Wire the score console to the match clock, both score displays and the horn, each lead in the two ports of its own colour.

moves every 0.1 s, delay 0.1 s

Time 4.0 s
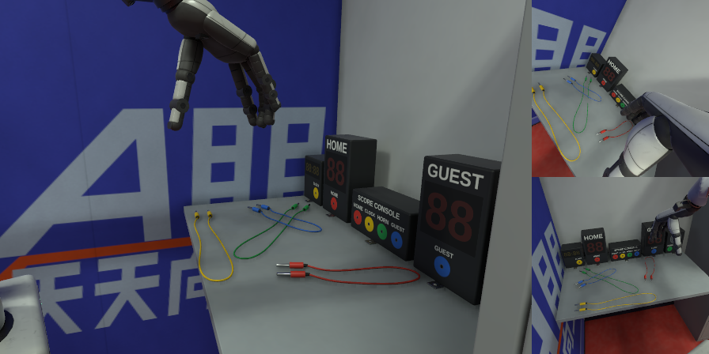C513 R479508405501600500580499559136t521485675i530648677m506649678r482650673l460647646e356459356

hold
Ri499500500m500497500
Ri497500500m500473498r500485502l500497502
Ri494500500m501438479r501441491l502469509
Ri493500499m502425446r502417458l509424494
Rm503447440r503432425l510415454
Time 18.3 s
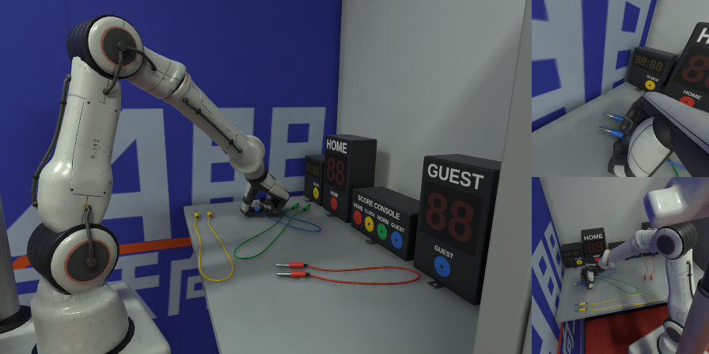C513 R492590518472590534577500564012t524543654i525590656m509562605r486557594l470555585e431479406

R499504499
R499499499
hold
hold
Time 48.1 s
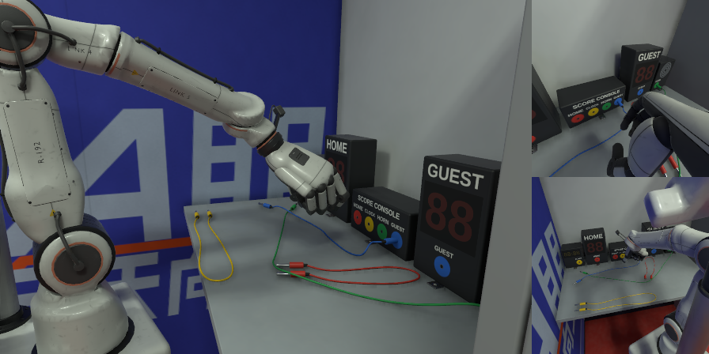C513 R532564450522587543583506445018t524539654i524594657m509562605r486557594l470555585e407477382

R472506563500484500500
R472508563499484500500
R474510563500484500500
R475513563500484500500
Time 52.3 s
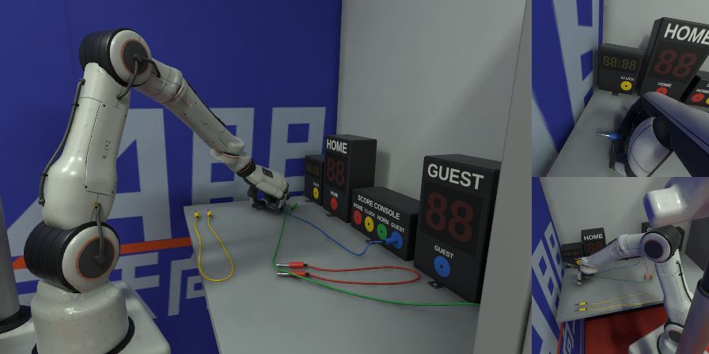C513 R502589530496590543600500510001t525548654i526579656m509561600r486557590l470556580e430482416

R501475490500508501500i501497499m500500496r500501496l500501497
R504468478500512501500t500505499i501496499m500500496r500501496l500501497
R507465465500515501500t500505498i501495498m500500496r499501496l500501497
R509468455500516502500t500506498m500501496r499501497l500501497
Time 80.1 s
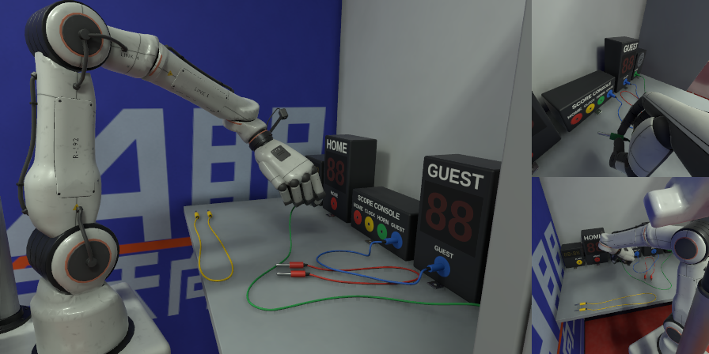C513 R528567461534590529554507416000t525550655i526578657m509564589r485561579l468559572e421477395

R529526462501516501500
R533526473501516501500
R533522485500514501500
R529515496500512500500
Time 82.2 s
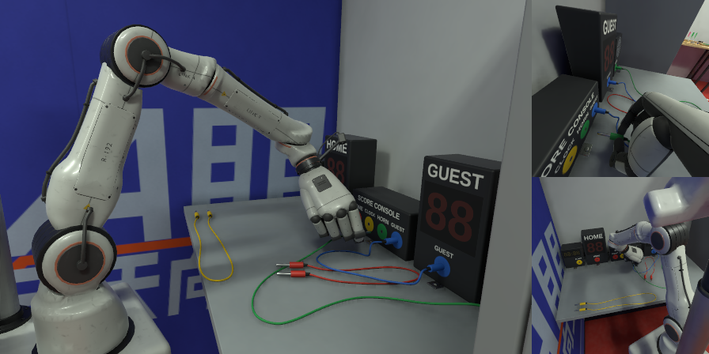C513 R554583445540590517515511402000t525550655i526579657m509563592r485561582l469558574e442483409

R515498503t501506497i501494497l501501499
R510498502i501493496m500501498r500501498
R506498501i501494497r500501498l500501499
R505499501t500504498i501496498m500500499r500500499
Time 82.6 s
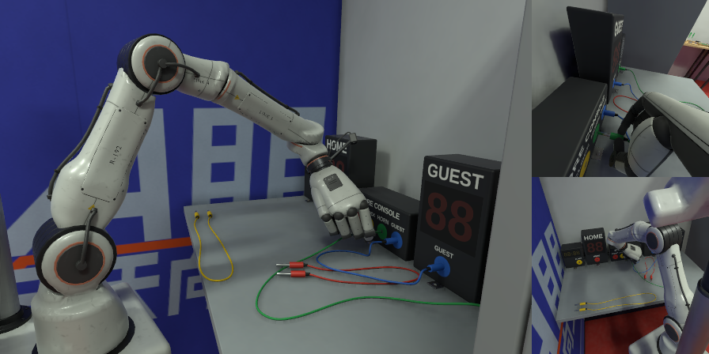C513 R560583447540590516514511402000t525550655i526578657m509564591r486561581l469559573e447486412

Rm500499501r500500501l501499501
Rm500499502r500499501
Rr500499501
hold
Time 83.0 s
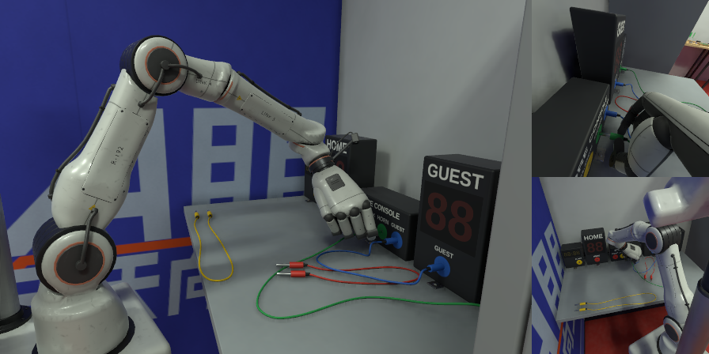C513 R561583447540590516514511402000t525549655i526578657m509563591r486560581l469558574e448486413

R500499500t500505498i501495498m500500501r500500501l501500501
R502499500t500509496i501492496
R503498501t501513495i502488494
R503498501m500501498r500501498l500501499
R503498500t501513494l500501498
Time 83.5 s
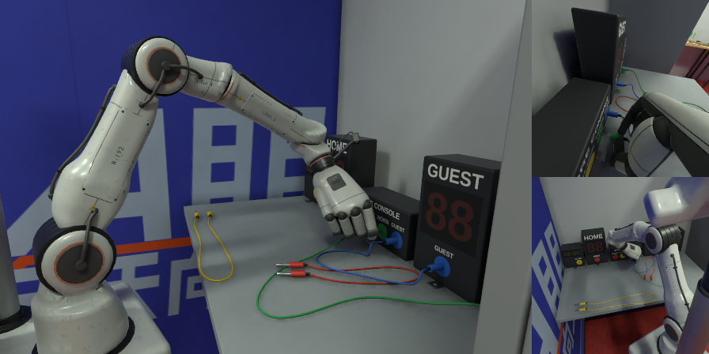C513 R562582448540590516514511402000t525550655i526578657m509563592r486560582l470558575e449487413

R503498500m500501498r499501497
R504499501
R505499501t503515492i503486492m500500499
R506499502t503518491i503484491
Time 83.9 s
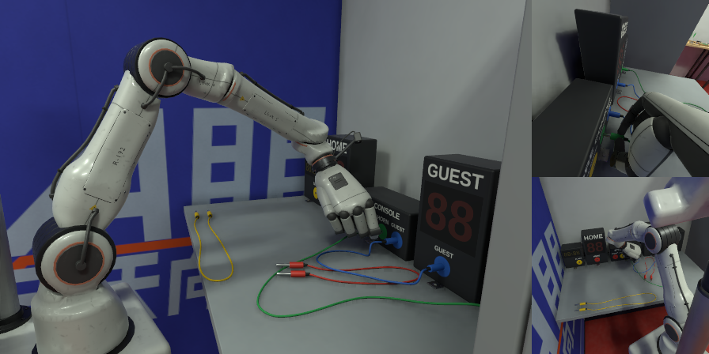C513 R563582448540590516514511402000t524550655i526578657m509564590r485561580l469559573e450487413

R507499502t503520489i503482489
R508498503t504523488i504479488
R509498503t504525487i504477486
R510498503t505525486i504476485
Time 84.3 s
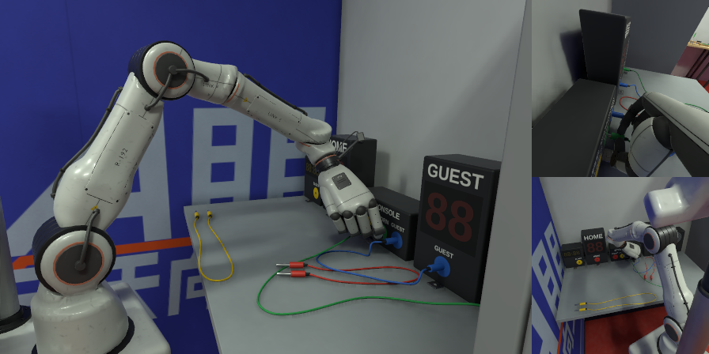C513 R565582449540590516514511402000t523551655i527578657m509564589r485561580l469559573e452488414

R512499504
R513499504
R511498504
R512498504i505475483
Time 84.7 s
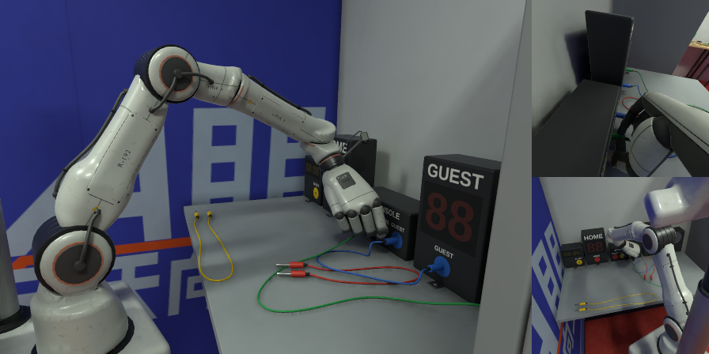C513 R568582450540590516514511402000t522552654i526578657m509564589r485561580l469559573e454490416

R512499504
hold
R510499503
hold
R510499503
hold
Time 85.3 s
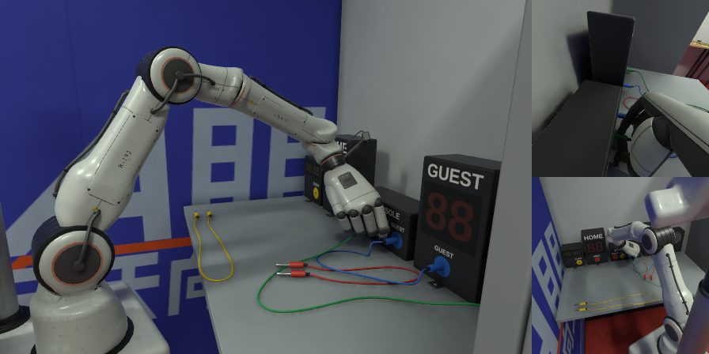C513 R569582450541590516514511402000t518553653i526579658m509564589r485561580l469559573e455490416

R509499503
R506499502
R502499500
R499499499
R496499498
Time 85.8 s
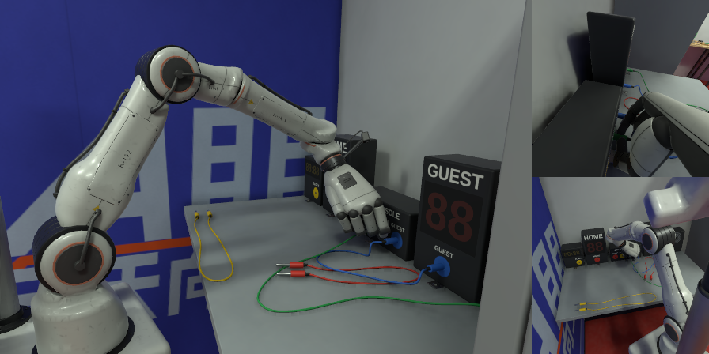C513 R569582450541590516515511402000t519552654i526578658m509564589r485561580l469559573e454490416

hold
hold
R499499499t505519490i503481488
R500499499t502506497i501493496
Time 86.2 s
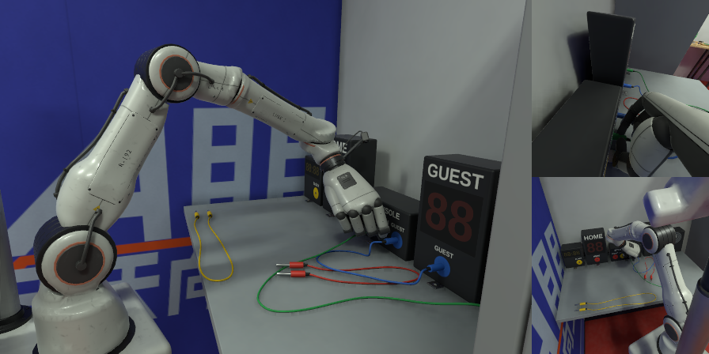C513 R569582450541590516515511402000t520552654i527578658m509564589r485561580l469559573e453489415

R499498499t500499500i499500500l500500501
R498497499t500498500i499501500l500500501
R495495498t500498500i500502500l501500500
R493493497500499500500t500498500i500502500l501500500
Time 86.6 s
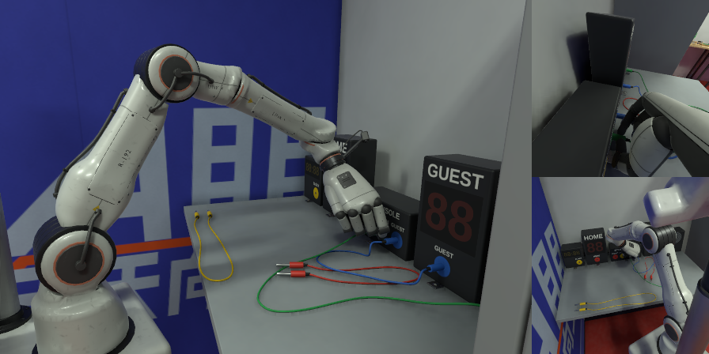C513 R568582449540590516514511402000t521550654i526580658m509564589r485561580l468559573e453489415

R492492497500493500500t500495500i499507500m500499502r500499502l501499501
R492492496500487500500t502492500i498510499m500499508r500500505l500499502
R491489494499479499500t503495500m500497510r500499506l501497507
R490487492499473499500m499499510r501495506l501499505
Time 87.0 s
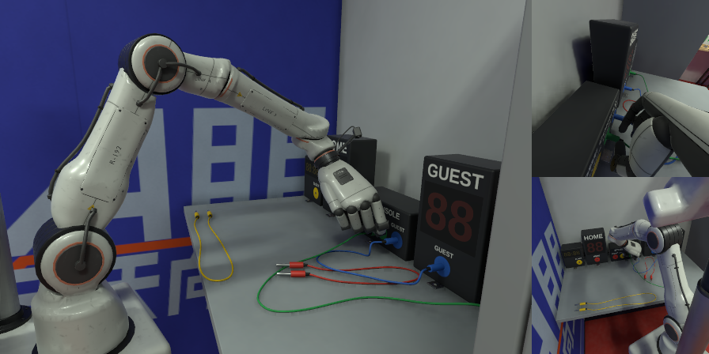C513 R565578449538590521528511405010t522544654i525588657m509563595r485560583l468558575e448486411

R488486491500471500500m499500507r501496506
R488486490500470500500t501500501m500500503r500499507l501500502
R489486489499470499500t501500500m500500503l500500502
R490488489500472499500r500500503l500500502
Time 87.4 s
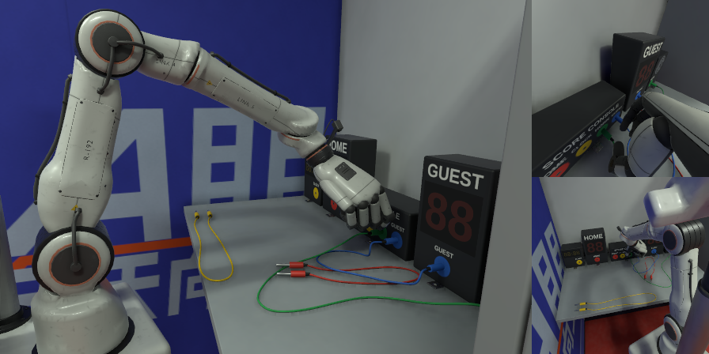C513 R560573446526590534567509426012t524543655i524591657m509561603r486557592l469557580e435479400

R491489490500475499500r500500501l500500502
R493491491500479499500l501500502
R494493492500483499500
R495494492500485500500l501499502
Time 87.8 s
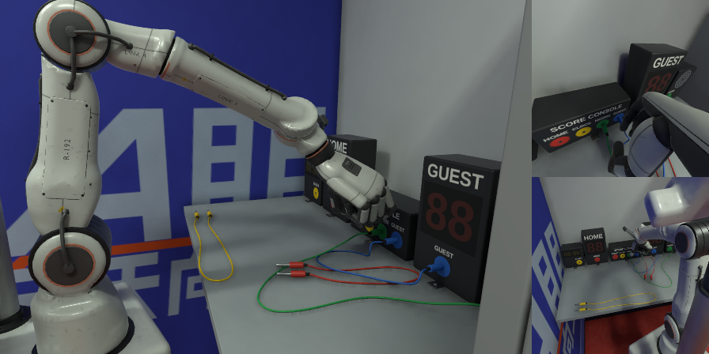C513 R555569442514590541588507454012t524543654i524591657m509561605r486557594l469557583e425477392

R495494493501487500500
R496495493501487500500
R496496493500488499500
R496495494500488499500
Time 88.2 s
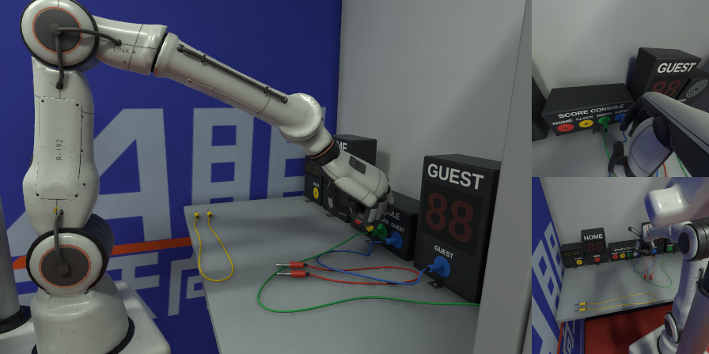C513 R553567439506590543596507472012t524543654i524591657m509561605r486557594l470556584e422477390

R496495493500488500500
R496496493500488500500
R495497493500486500500
R495497492500485500500
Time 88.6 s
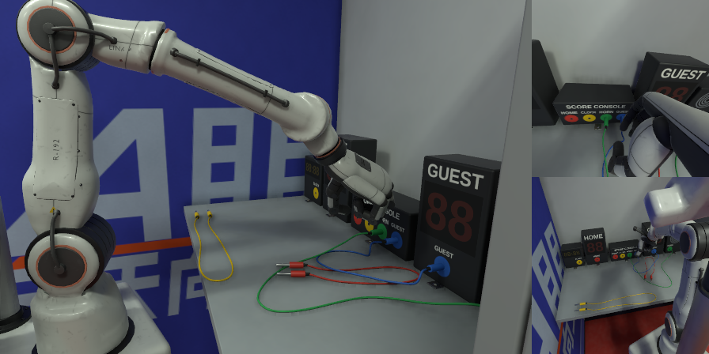C513 R552566437500590543599506488012t524543654i524591657m509561605r486557594l470556584e422477390

R495496490501484499500
R494496489501483499500
R494496488501480499500
R493497487501478500500
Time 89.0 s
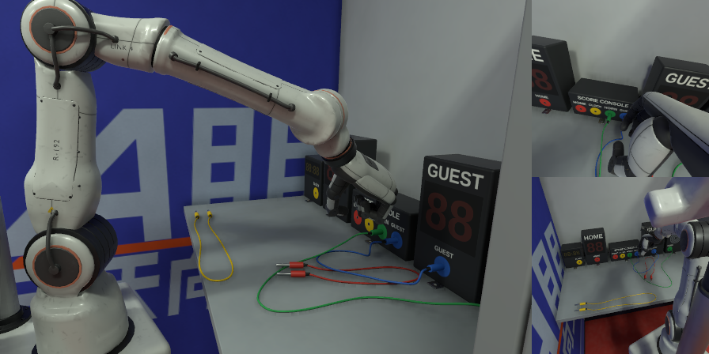C513 R548564433490590542599504515012t524543654i524591657m509561605r486557594l470556584e424477389

R492498485500476500500
R491500483500474500500
R489502480501471500500
R487505478501469500500
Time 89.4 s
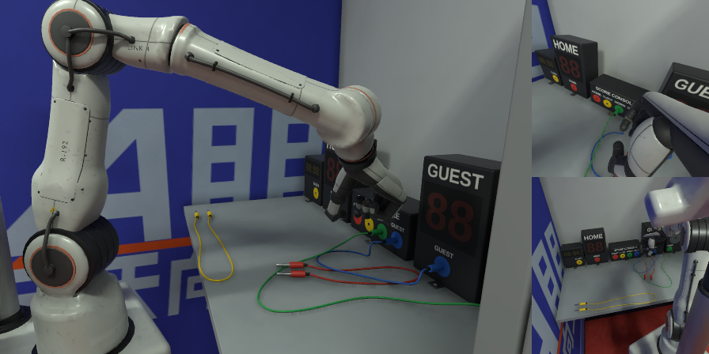C513 R545564427478591536589503545012t524543654i524591657m509561605r486557594l470556584e433478388

R486509478501468501500
R484513479501468501500
R481519480501468501500
R477524483501468502500
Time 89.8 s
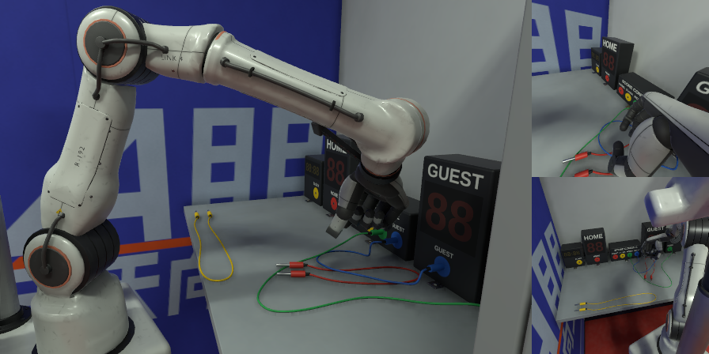C513 R538568416465591522555501583012t524543654i524591657m509561605r486557594l470556584e446482385

R475529488500470502500
R474530492500474502500
R478525496500481502500
R484519499499488502500
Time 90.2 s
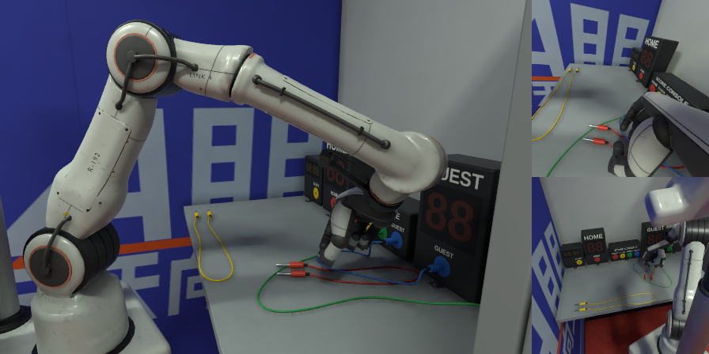C513 R527580411458591508518500598012t524543654i524591657m509561605r486557594l470556584e457487383

R491510500499494501500
hold
hold
hold
R490504503500498500500
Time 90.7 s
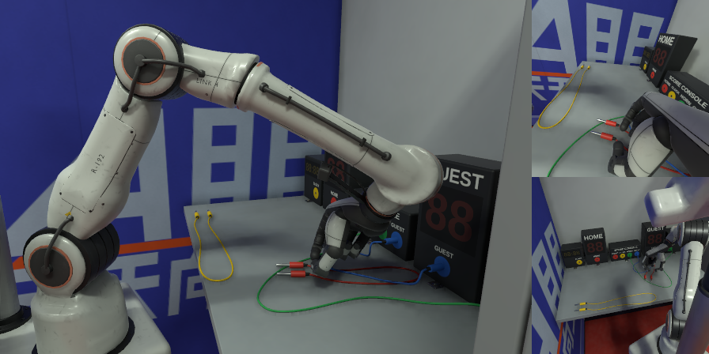C513 R524583410457590504510500599012t524543654i524591657m509561605r486557594l470556584e459488384

R482509505500497500500
R482512504
R489511499500499500500
R494506494500496501500
